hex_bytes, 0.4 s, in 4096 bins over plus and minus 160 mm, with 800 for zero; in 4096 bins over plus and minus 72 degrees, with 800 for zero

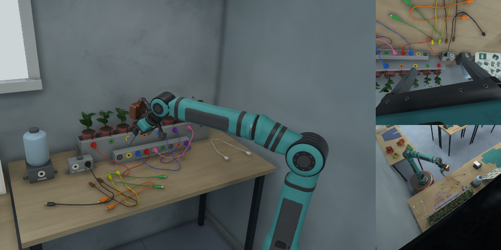R -175 628 1287, -48 81 34, -58 0 -82, 110. Camera 910, 2 40 92, 100 -5 0

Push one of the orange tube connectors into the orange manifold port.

8008167F5800800800000
